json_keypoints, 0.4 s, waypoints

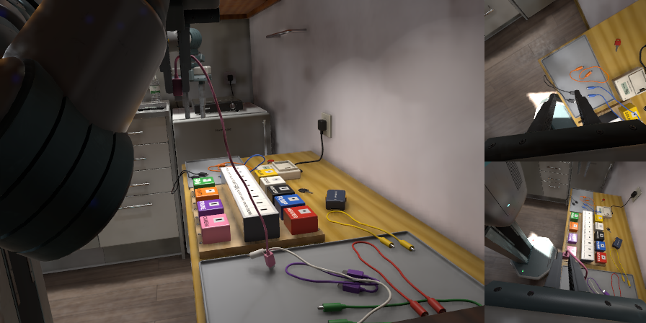R 339 -230 367, 0 60 -80, 100 0 -1, 14. L 398 490 213, -1 0 -100, 94 -35 -1, 46. Base. Camera 334 -862 400, 16 95 -26, 98 -18 -6
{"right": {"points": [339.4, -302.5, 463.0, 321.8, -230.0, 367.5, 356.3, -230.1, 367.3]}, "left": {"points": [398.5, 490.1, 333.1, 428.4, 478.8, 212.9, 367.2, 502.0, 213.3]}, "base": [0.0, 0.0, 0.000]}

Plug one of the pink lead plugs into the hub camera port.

{"right": {"points": [341.8, -317.2, 469.5, 331.5, -244.8, 373.9, 351.5, -244.8, 373.8]}, "left": {"points": [398.0, 490.2, 333.3, 428.0, 478.9, 213.1, 366.7, 502.0, 213.5]}, "base": [0.0, -0.1, 0.000]}
